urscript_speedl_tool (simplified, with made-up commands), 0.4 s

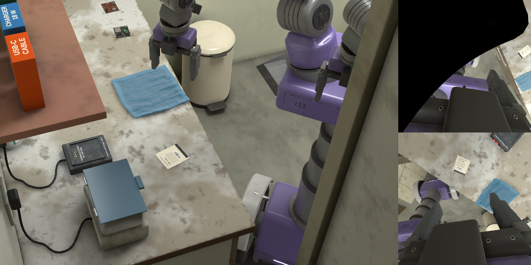R -25 1018 1152, 0 100 0, -93 0 37, 94. L 343 917 945, 0 100 0, -93 0 37, 94. Camera 2164, 3 74 68, 100 -4 0

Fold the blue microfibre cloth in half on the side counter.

right: speedl(in_tool([0.001, -0.001, 0.092, 0.00, 0.00, 0.00]), a=5)
right: rq_move(0)
left: speedl(in_tool([0.000, 0.000, 0.091, 0.00, 0.00, 0.00]), a=5)
left: rq_move(0)
